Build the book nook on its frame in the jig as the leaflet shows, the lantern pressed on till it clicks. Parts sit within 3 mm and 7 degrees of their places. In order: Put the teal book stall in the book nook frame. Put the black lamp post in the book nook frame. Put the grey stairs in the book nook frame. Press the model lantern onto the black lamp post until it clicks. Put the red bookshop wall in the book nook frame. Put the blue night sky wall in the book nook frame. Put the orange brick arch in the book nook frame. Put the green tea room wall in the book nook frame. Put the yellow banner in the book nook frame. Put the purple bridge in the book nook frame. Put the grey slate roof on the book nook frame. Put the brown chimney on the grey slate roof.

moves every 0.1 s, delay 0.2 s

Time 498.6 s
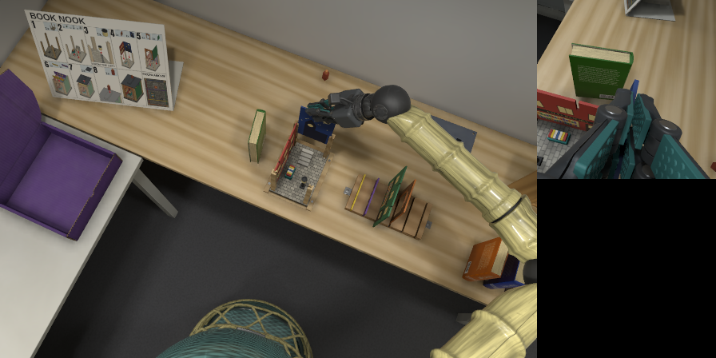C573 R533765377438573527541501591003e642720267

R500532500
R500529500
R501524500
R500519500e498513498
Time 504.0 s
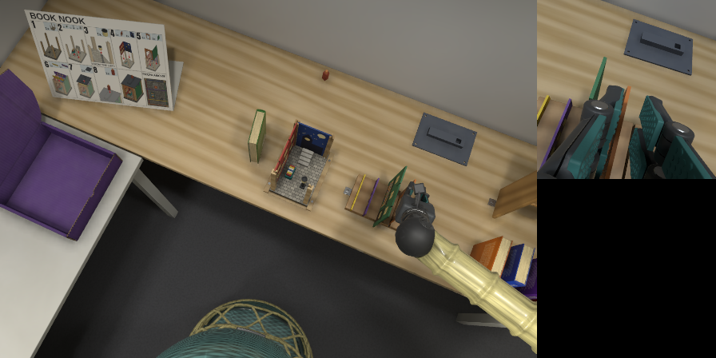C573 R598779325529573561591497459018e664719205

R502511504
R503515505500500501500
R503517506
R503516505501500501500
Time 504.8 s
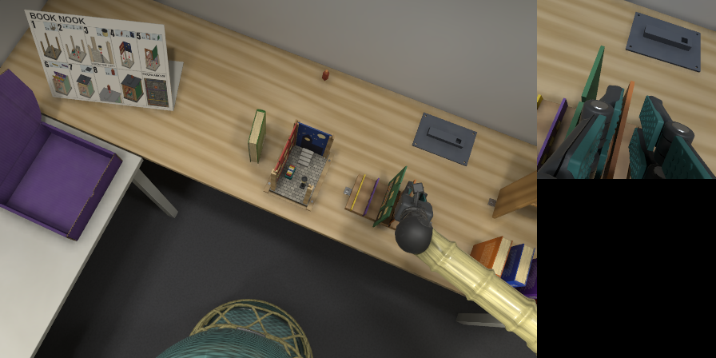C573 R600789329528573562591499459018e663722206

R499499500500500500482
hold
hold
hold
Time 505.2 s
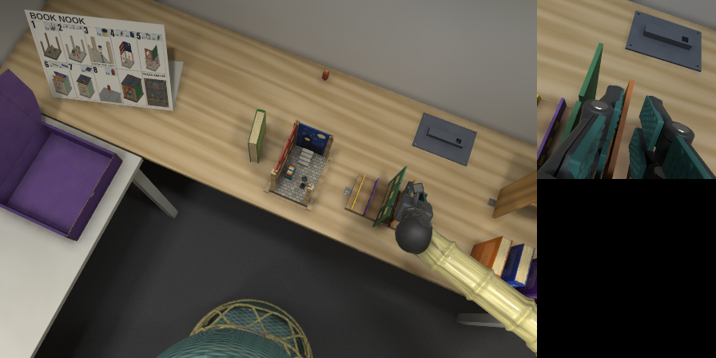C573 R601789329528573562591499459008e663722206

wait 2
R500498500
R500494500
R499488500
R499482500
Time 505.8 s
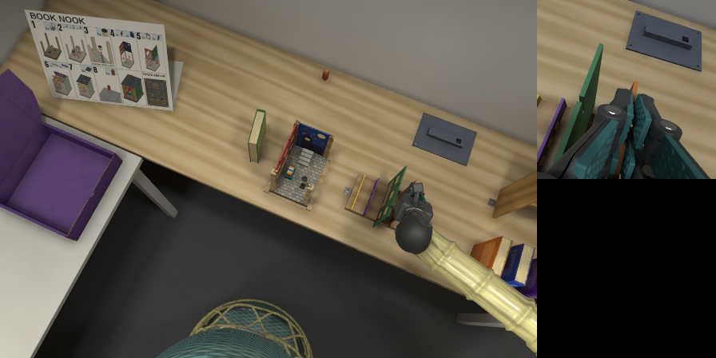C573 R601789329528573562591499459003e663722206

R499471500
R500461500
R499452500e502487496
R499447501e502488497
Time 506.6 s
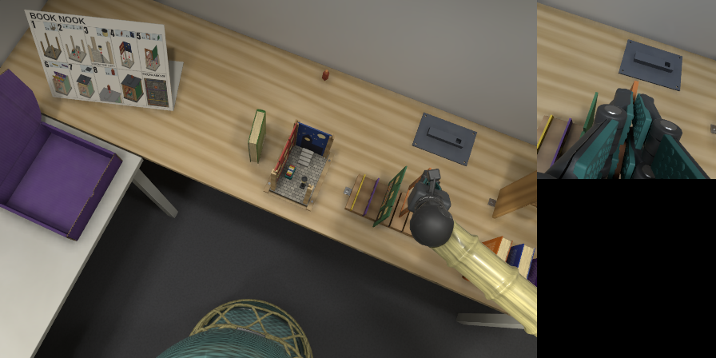C573 R600756329528573562592499460003e665710204

R476468504500488500500
R469478505500483500500e499497508
R461488506500479500500e500501509
R455496506501477500500e499502512
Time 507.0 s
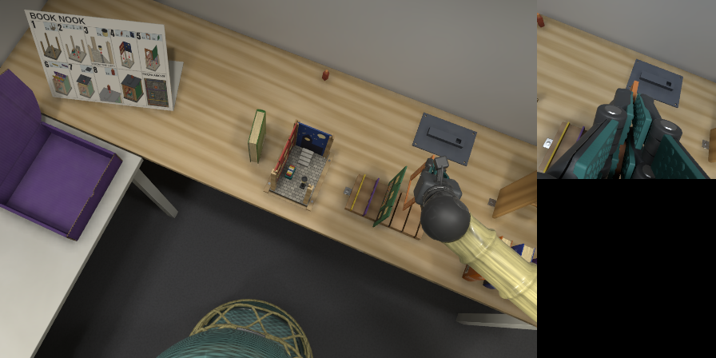C573 R592739330519573565596499473003e665706207

R452499506501475500500e498504515
R451500506500474501500
R451501506500474501500
R451500506500474501500
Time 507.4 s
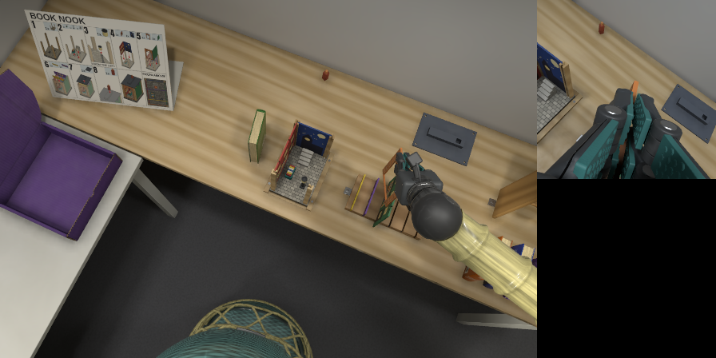C573 R573737332496573568600498508003e664707214

R451501506500474501500
R451501506500474500500e493505531
R451500505500474500500e491507534
R451500505500473501500e489506536
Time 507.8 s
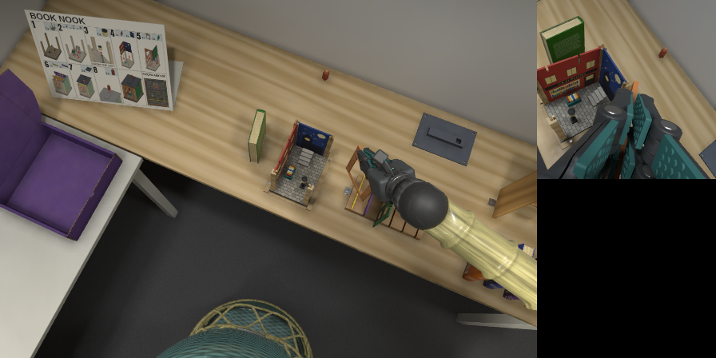C573 R552737335471574561590499544003e661708226

R452500506500474501500e487505538
R453501506500475501500e485506540
R457503505500477500500e483507539
R463505504500480500500
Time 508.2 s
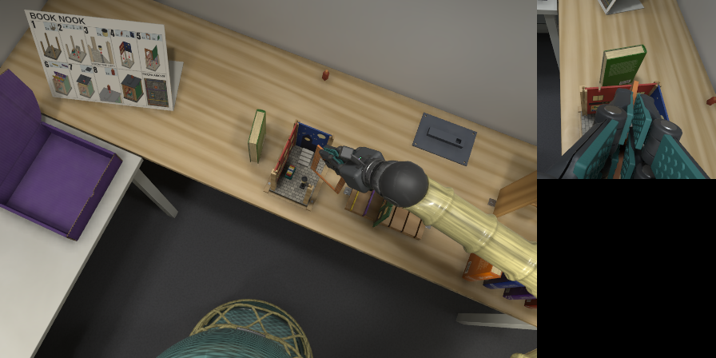C573 R532737338449574545566500575003e656710243

R472505503500485500500
R480506502500490501500
R488504501500494501500
R494504500500497500500
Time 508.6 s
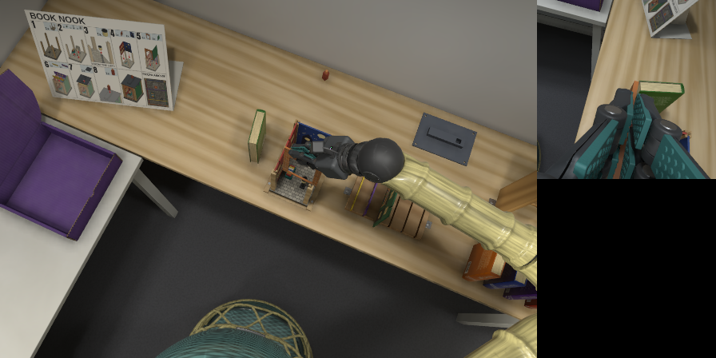C573 R518739339439574530544500590003e650713255

hold
hold
hold
R500501500
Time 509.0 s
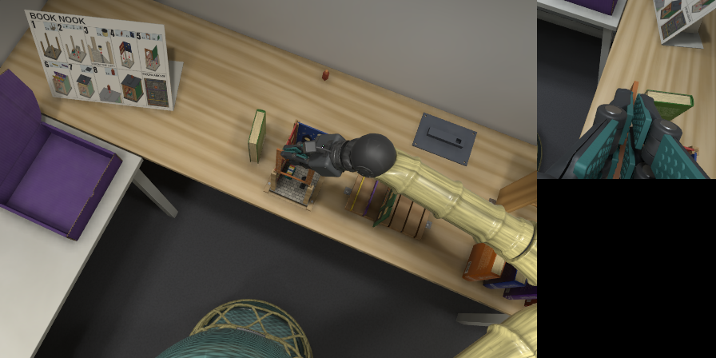C573 R515741339438574527540500592003e649714256

R500504500
R499505500
R499505500500501500500
R499504500
R500504500
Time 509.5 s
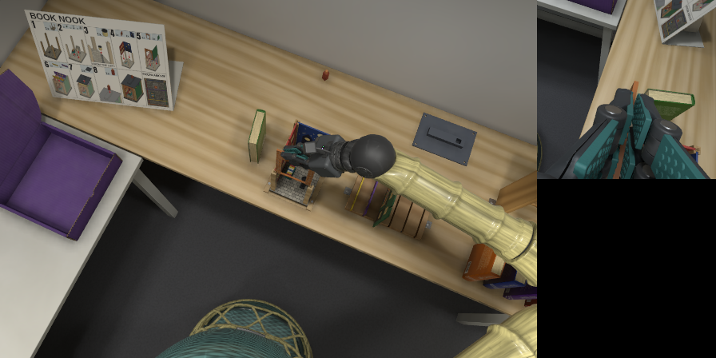C573 R515742339438574527540500591003e649714256

R500504499
R500505499
R499505500
R499505500
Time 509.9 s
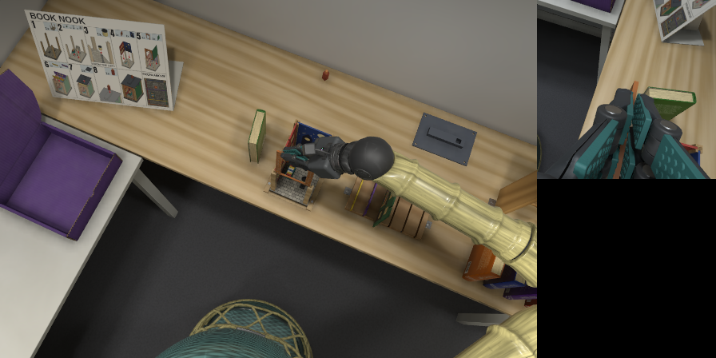C573 R515744339438574528541500591003e649715256

hold
hold
R500500500
R500503500
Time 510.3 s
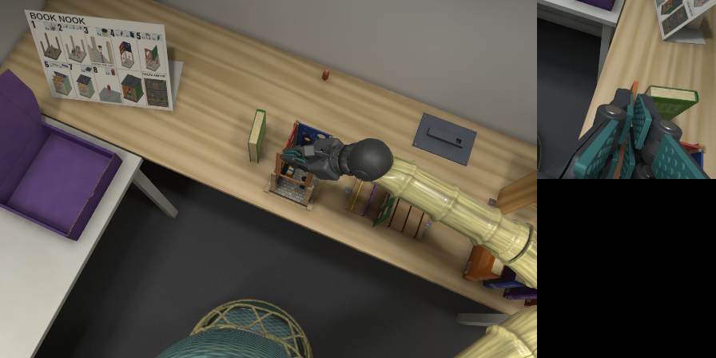C573 R515746339438574528541500591003e649716256

R499508500
R499515500e499511499
R500521500
R500527500
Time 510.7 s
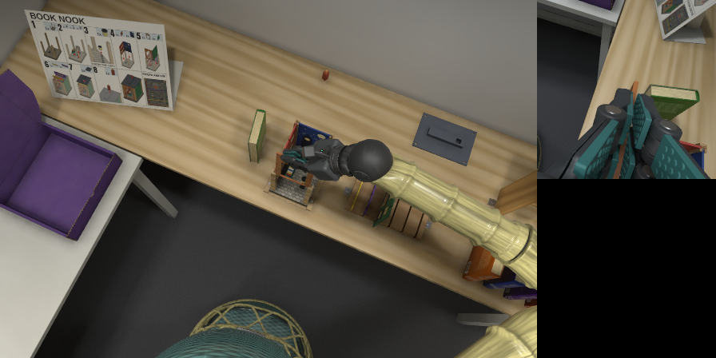C573 R515747339438574528541500591003e649716255

R500532500
R500534500
R500534500e499517496
R500534500e498517497
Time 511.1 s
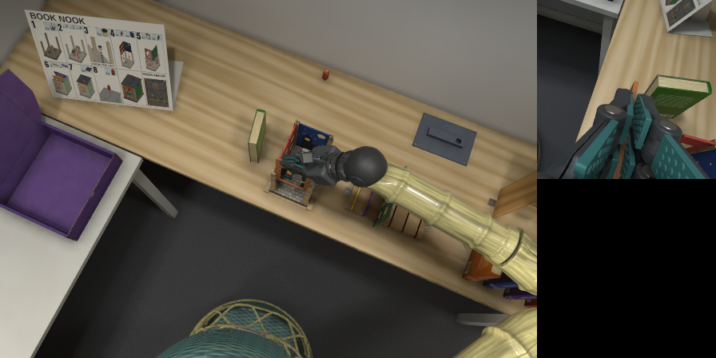C573 R515761339438573528541500591003e649723254

R500534500e498517497
R500531500e498515497
R500529500e498513497
R500523500e498510498
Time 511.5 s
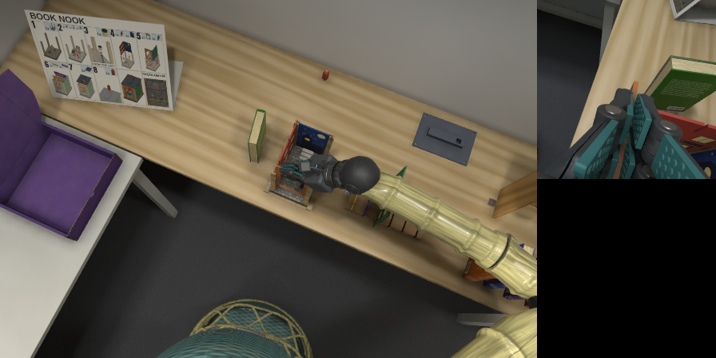C573 R515776339438573528541500591003e648731253

R500519500
R500513499
R500508500
R500504500
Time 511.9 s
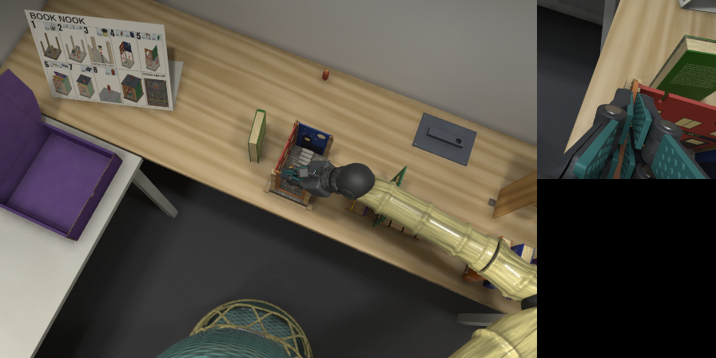C573 R515785339438573528541500591003e647734252

hold
R500501500
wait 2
R500500500
hold
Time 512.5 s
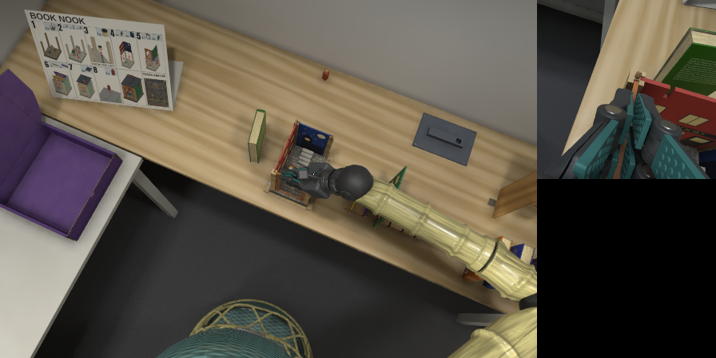C573 R515787339438574528541500591003e647735252

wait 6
R500500500500500500510
R500500500500500500509
hold
hold
hold
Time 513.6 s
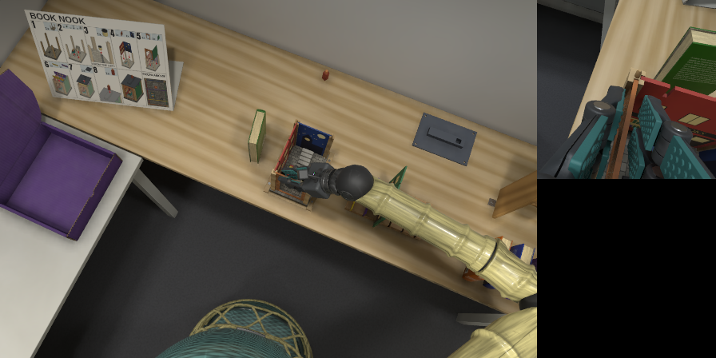C573 R516787339438574528541500591015e647735252

hold
R500494500
R500488499
R502481499500501500500
R505476499500504500503
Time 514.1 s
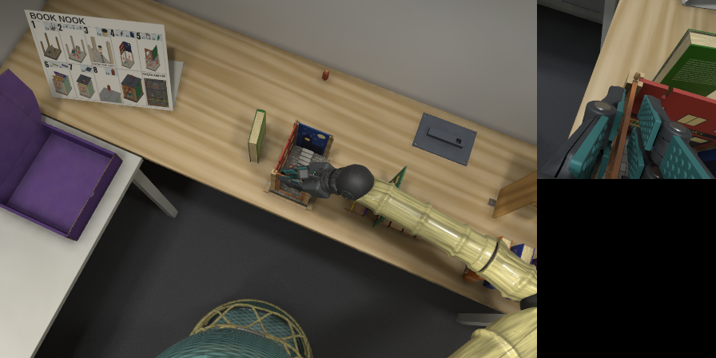C573 R516785339438574528541500591015e647734252

R512474498500508500500
R519476496500512500500e512489481
R527483494500517500500e514494472
R534490493500521500500e515497466
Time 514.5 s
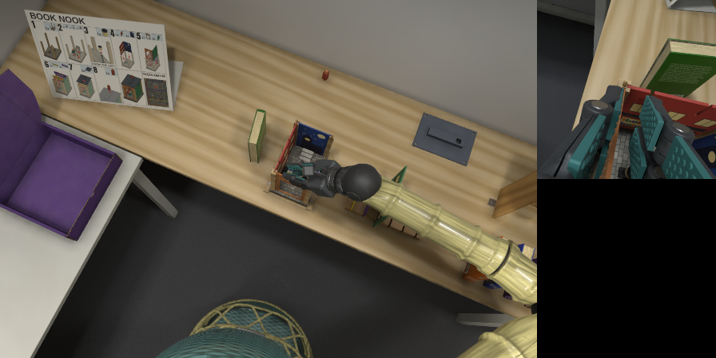C573 R521774338442574535551500586018e651728247

R539497493500524500500
R541501492500526501500
R541502492500527501503
R541503492499527500500e508503469
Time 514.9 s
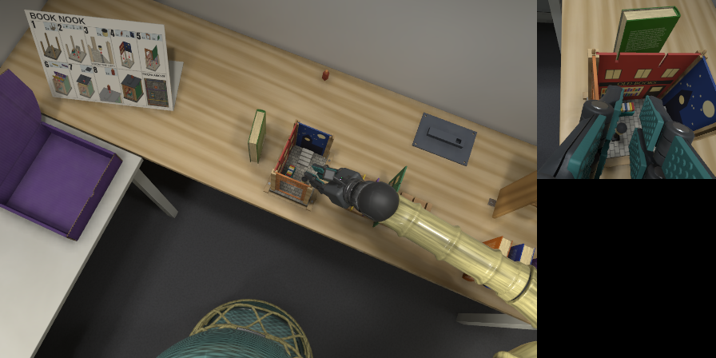C573 R537772335457573553577500563018e657727232

R541503492499526499500e506503473
R542503492500526500500e505500474
R542503492500527500500e505500477
R541502491500527500500e503501481
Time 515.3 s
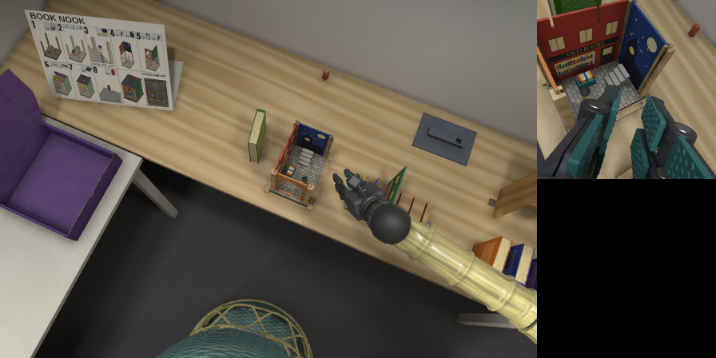C573 R555773331480573565596501528021e660727218

R542503491500527499500e503500484
R541503492500526499500e502500488
R539506492499525500500e501502491
R535508493499523500500
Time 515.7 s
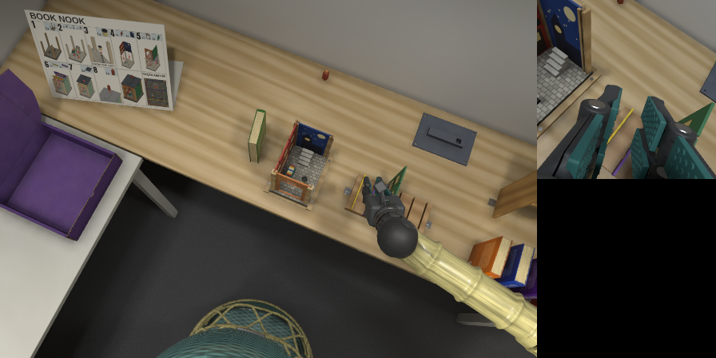C573 R574774327506573568599501490021e662726210

R528510494500518499500
R520510496500513499500
R512510497499508499500
R506508498499505499500
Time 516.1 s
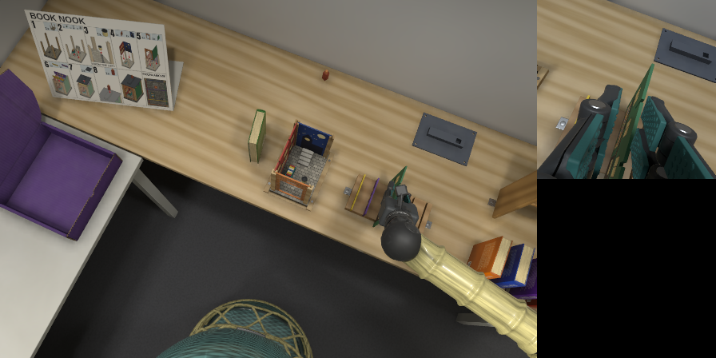C573 R586777324524573564593502463021e662727208

hold
R500501500
hold
hold
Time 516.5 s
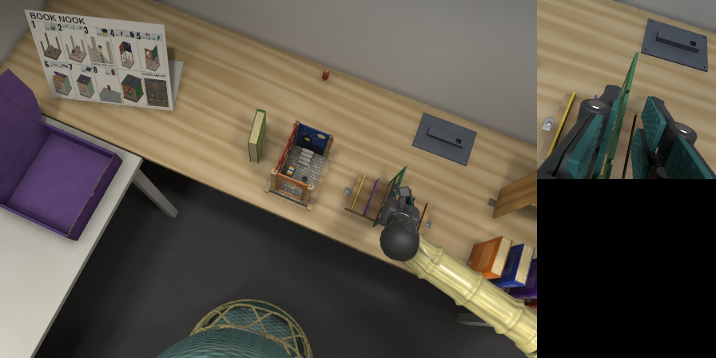C573 R588779324527573562591501459021e662728208

R500502502
R500504504
R501507507
R502510509
R503513512
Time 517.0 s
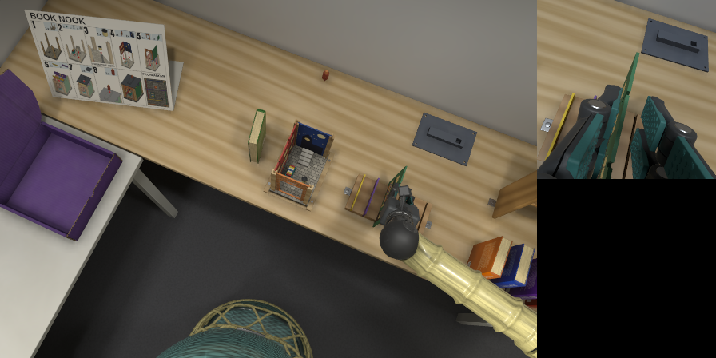C573 R588781325527573562591501459021e661729209

R504515513
R503514513500500499500
R503511511e497509506
R501508507
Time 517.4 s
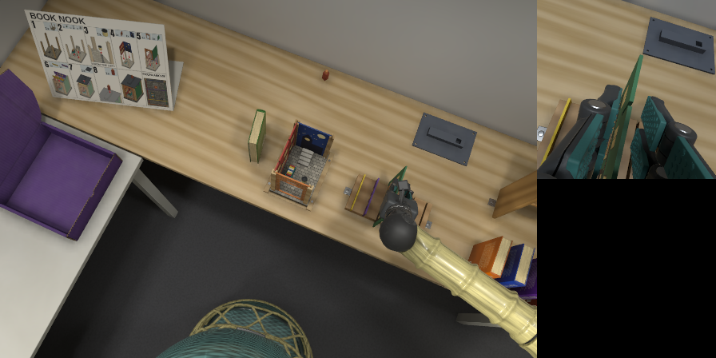C573 R590787330527573562591501459021e661731212

R501505504
hold
hold
R499500500499499500479
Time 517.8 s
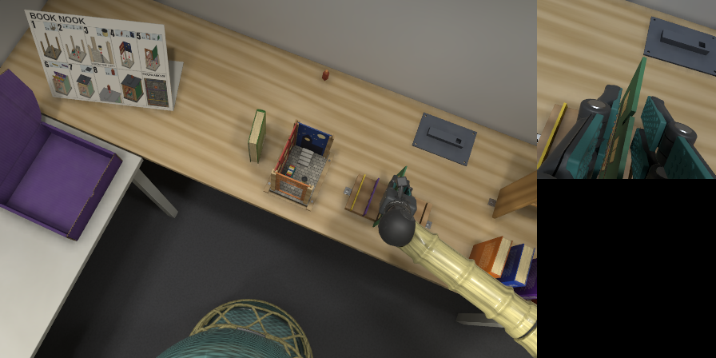C573 R591790333528573562591500459021e660733214

hold
R499499500500500500500
hold
hold
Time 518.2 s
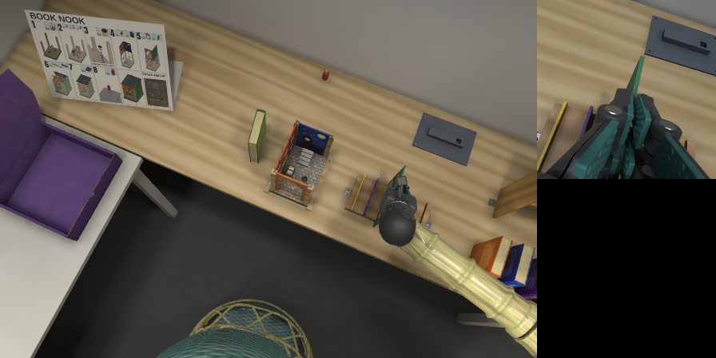C573 R591790333528574562591500460003e660733214

R500500500
hold
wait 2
R499497500
R499493500
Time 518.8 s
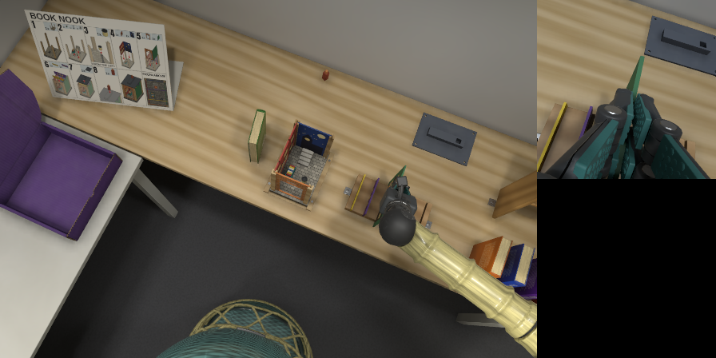C573 R591790333528574562591500460003e660733214

R498487500
R496480501
R490472504
R483466507e496499519
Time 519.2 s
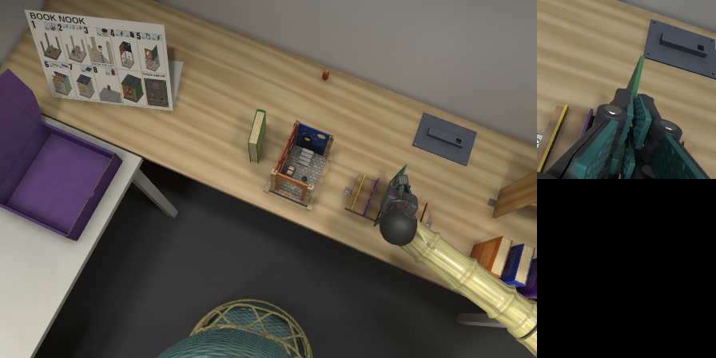C573 R590784333528573562591500460003e660731214

R474461510
R465458514
R459457517
R454459518e479501560
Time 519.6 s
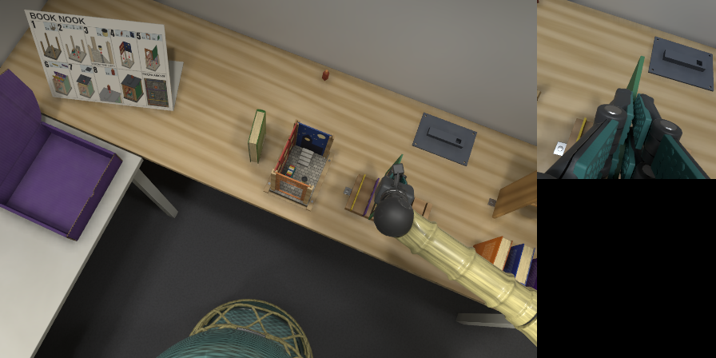C573 R582771336527573562592500460003e659731221

R452458518e474501563
R452458519
R453460519500500499500
R454463518
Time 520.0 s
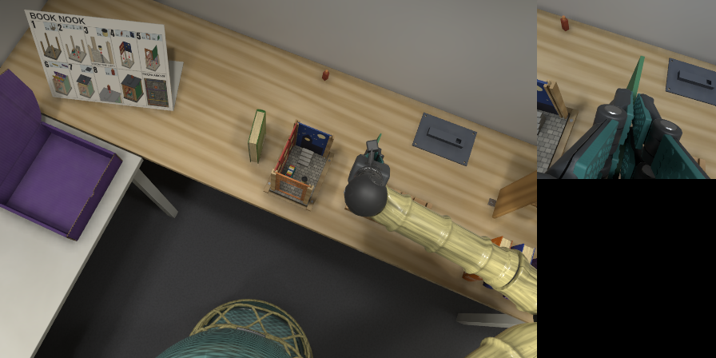C573 R563753344528574562591500460003e651730246

R460473515e473478547
R467483512e481470535
R477492508e487473523
R485500505e491482514
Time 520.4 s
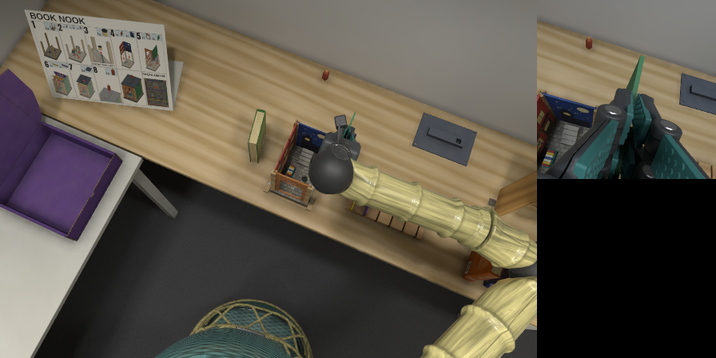C573 R545739352529573562591499459003e638724270

R492505502
R497505501
R499504500
hold
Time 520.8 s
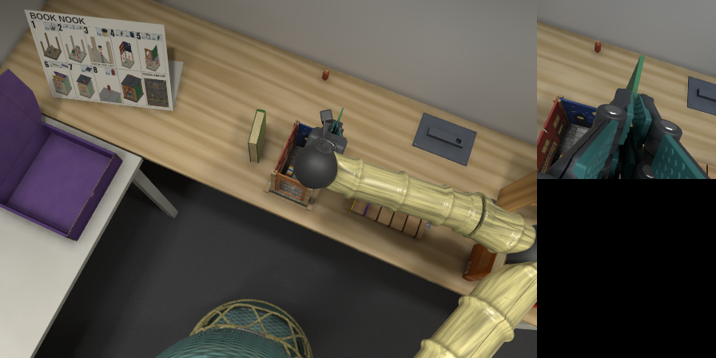C573 R539740354528573562591499459003e634716278

hold
hold
R500501500
R500503500
R500505500
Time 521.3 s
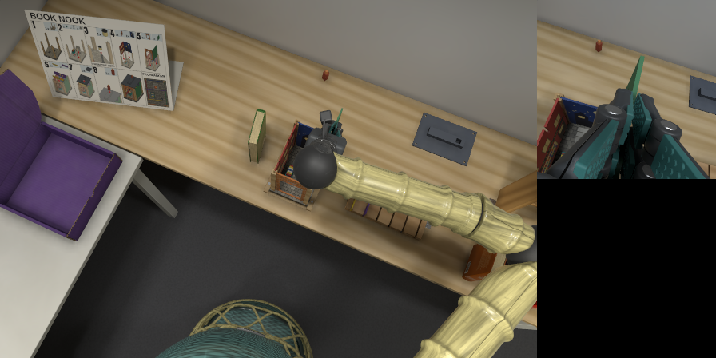C573 R539740354528573562591499460003e634717278

R500505500
R500505500501501501500
R500504500
R499504500500500500500
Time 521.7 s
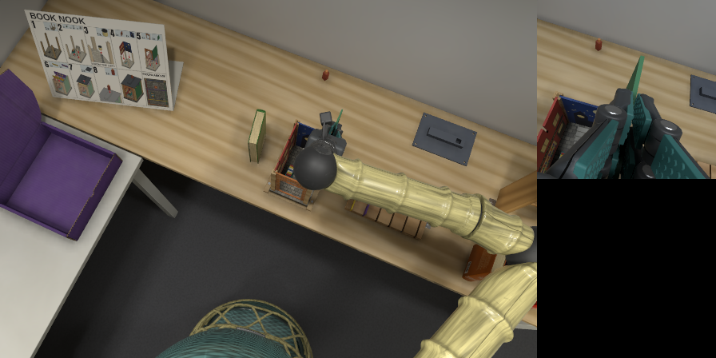C573 R539742354528573562591499459003e634718277

R499504500
R499505500
R500505500
R500505500
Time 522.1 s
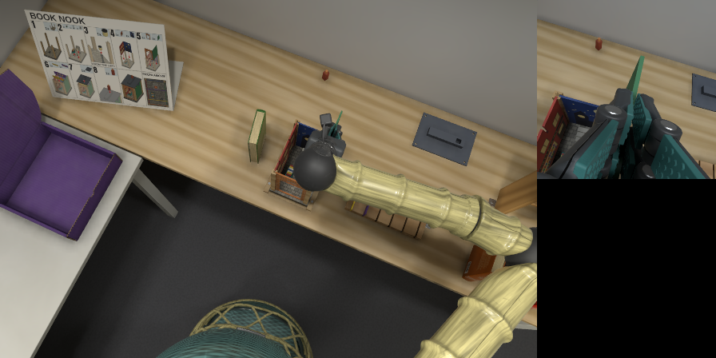C573 R539744354528573562591500459003e634718277

hold
hold
hold
R500504500
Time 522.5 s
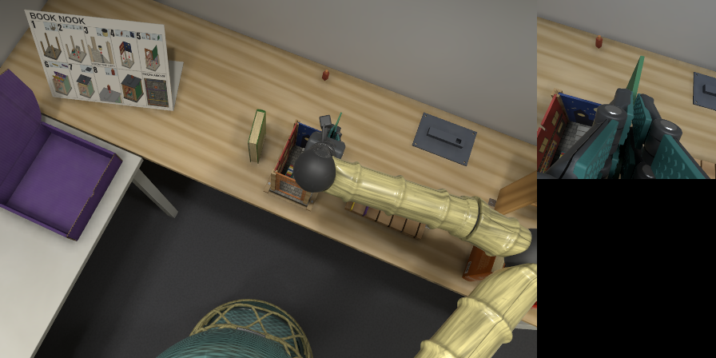C573 R539746354528573562591500459003e635719277

R500508500
R500515500
R500521500
R500528500e499516496
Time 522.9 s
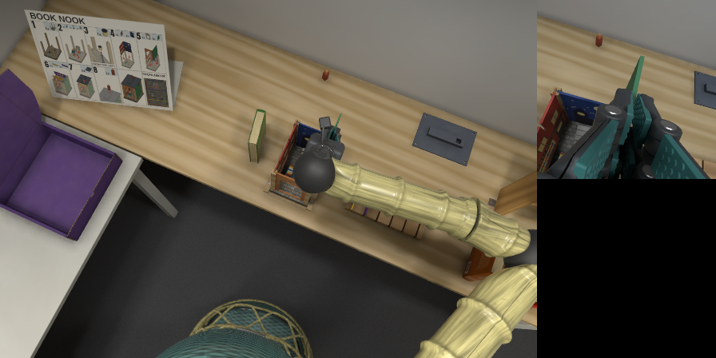C573 R539749354528573562591500459003e635721276

R500531500e499519495
R499533500
R499534500
R499534500
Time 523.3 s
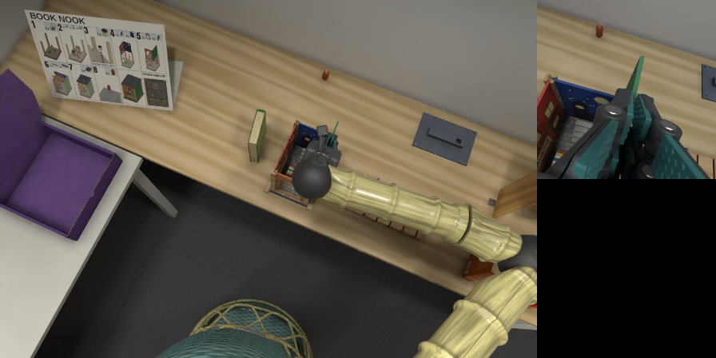C573 R539763354528573562591500459003e634728274

R500534499
R500531499
R500529499e499515495
R500523500e498514496
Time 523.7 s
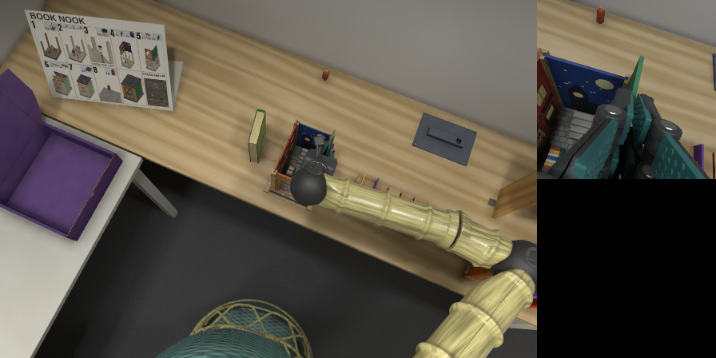C573 R539777354528573562591500459003e634734272

R500519500
R500512499
R499507499
R500504500
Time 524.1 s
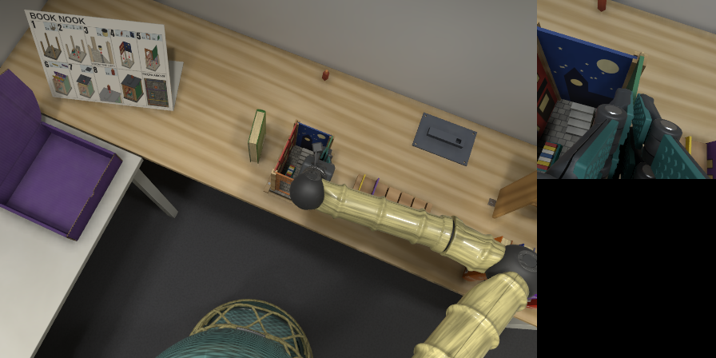C573 R539786354528573562591500459003e633739271

R500503500
hold
hold
R500500500
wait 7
R500500500500500500510
R500500500500500500509
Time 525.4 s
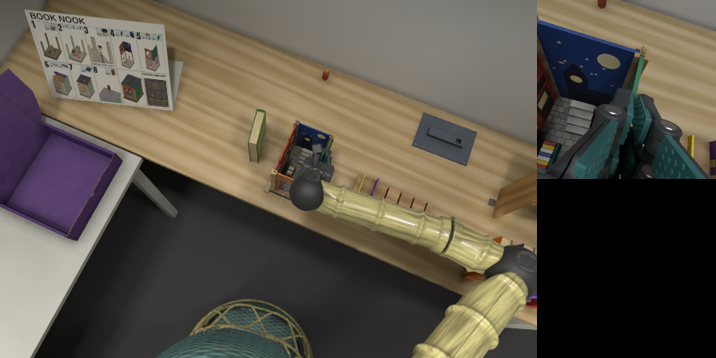C573 R539787354528573562591500459003e633739271

hold
hold
hold
hold
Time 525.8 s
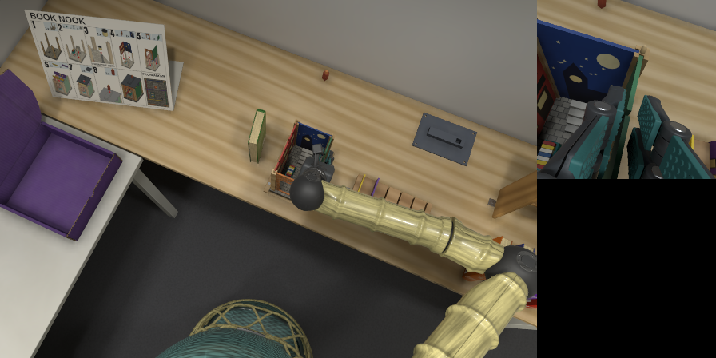C573 R539787354528573562591500459015e633739271

R499495500
R500489499500500500504
R503482499
R507478498500500500506
R516479497
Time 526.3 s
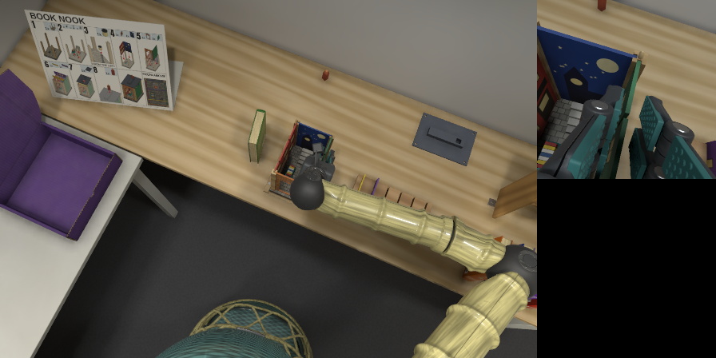C573 R540783354528573562591500459019e634737271

R525485494
R537494492e524491468
R544505490499500499500e528495459
R547517488
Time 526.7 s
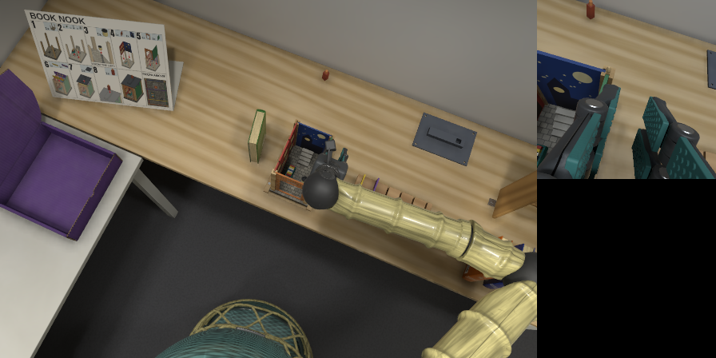C573 R550776351528573562591500459024e642732262

R543526487
R532534485
R521539483
R509544482e504517479
